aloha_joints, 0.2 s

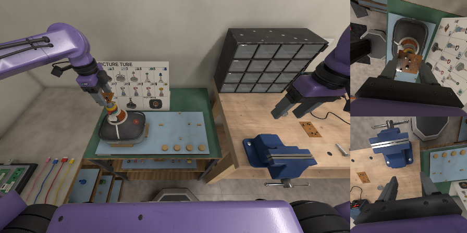R joints 155 83 59 122 -3 -151 102, 351 -348 1098, 0 0 -100, -3 100 0, 60. L joints 142 51 46 102 -29 -103 -20, 489 278 1035, 0 0 -100, 100 0 0, 55. Torso joints 696. Base. Camera 123 -1 1402, 58 -1 -81, -1 -100 0
[2.487, 0.898, 0.806, 1.781, -0.498, -1.803, -0.353, 0.59, 2.702, 1.448, 1.023, 2.128, -0.052, -2.627, 1.787, 0.64, 0.696, 0.000, 0.000, 0.000]

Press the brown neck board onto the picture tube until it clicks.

[2.482, 0.904, 0.805, 1.791, -0.509, -1.793, -0.357, 0.48, 2.702, 1.448, 1.023, 2.128, -0.052, -2.627, 1.788, 0.64, 0.696, 0.000, 0.000, 0.000]
